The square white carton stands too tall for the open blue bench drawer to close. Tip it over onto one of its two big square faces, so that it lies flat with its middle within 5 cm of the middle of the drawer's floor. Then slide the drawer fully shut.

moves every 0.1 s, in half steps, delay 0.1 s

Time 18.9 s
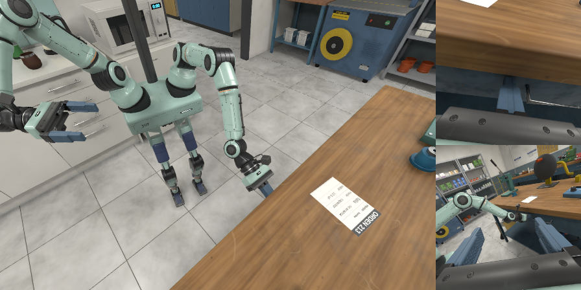C547 R410582357599511502501515401094e359528412 L540658331555548432422500438000e499574421

L432474582500500500540e493432528
L443478572500500500540e490444523
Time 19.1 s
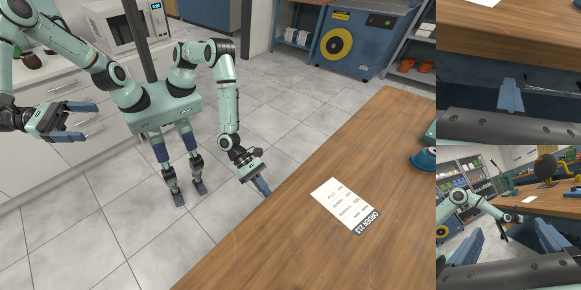C547 R410582357599511502501515401094e359528412 L534655338555548431422500438006e499567424

L457486550502500501540
L474490533502500501540
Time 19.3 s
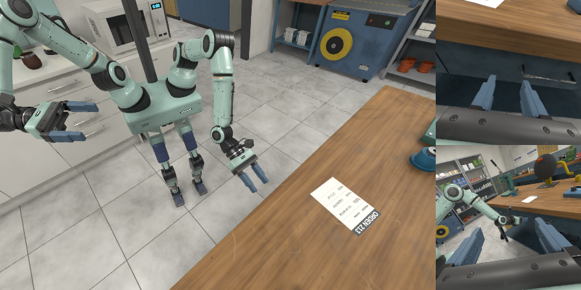C547 R410582357599511502501515401094e359528412 L528653345554548431422500438046e498562426

L488496516502500501519
hold
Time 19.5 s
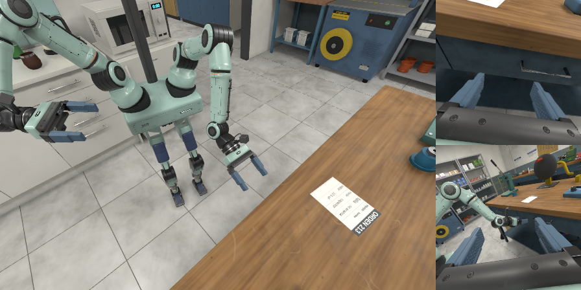C547 R410582357599511502501515401094e359528412 L526652349554548431422500438086e498559428

L499502502
hold
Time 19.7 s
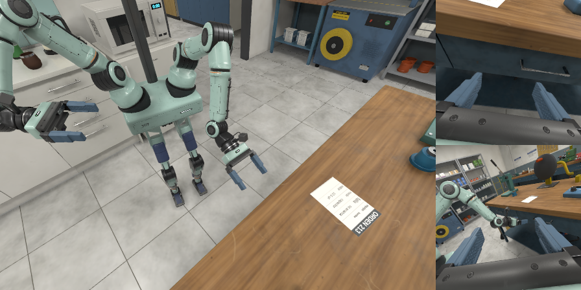C547 R410582357599511502501515401094e359528412 L525652350554549431422500438094e498559428

hold
hold
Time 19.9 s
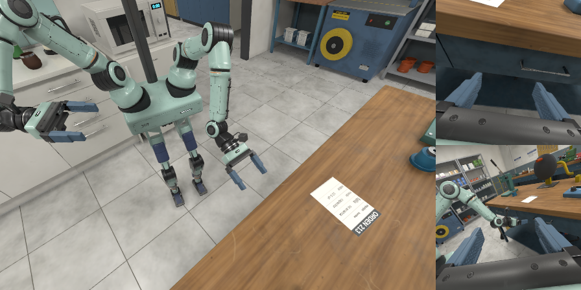C547 R410582357599511502501515401094e359528412 L525652350554549432422500438094e498559428

hold
hold
